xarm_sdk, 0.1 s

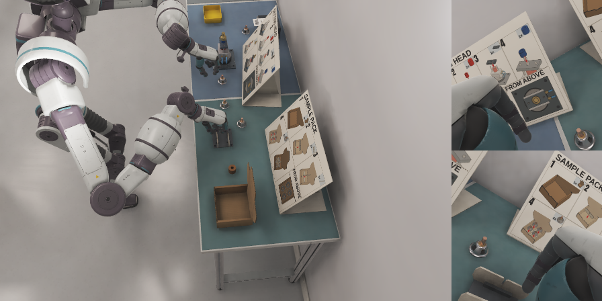R 621 -289 98, 8 -1 -100, 98 -17 8, 10, tips 21 36 154, 23 79 155, 8 55 93. L 629 -2 159, 9 -1 -100, -99 -6 -9, 10, tips 21 -36 154, 23 -79 155, 8 -54 93. Base. Camera 516 -1206 1393, 8 53 -84, 99 -15 0
right.set_servo_cartesian([621.0, -289.4, 97.8, 175.2, -0.3, 80.0])
right.set_gripper_position(73)
right.move_thumb(21.3, 36.0, 153.6)
right.move_index(23.2, 78.8, 155.0)
right.move_middle(8.4, 54.6, 92.8)
left.set_servo_cartesian([628.7, -2.3, 159.0, -175.1, -0.9, -86.3])
left.set_gripper_position(72)
left.move_thumb(21.4, -36.0, 153.6)
left.move_index(23.2, -78.8, 155.0)
left.move_middle(8.2, -54.4, 92.8)
base.move(0.0, 0.0, 0.0)

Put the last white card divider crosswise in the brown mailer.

right.set_servo_cartesian([621.0, -289.4, 94.9, 175.2, -0.3, 80.0])
right.set_gripper_position(75)
right.move_thumb(21.4, 36.0, 153.0)
right.move_index(23.1, 77.7, 155.0)
right.move_middle(8.4, 53.6, 92.8)
left.set_servo_cartesian([628.8, -2.3, 159.0, -175.1, -0.8, -86.3])
left.set_gripper_position(75)
left.move_thumb(21.4, -36.0, 153.0)
left.move_index(23.1, -77.6, 155.0)
left.move_middle(9.2, -54.4, 92.8)
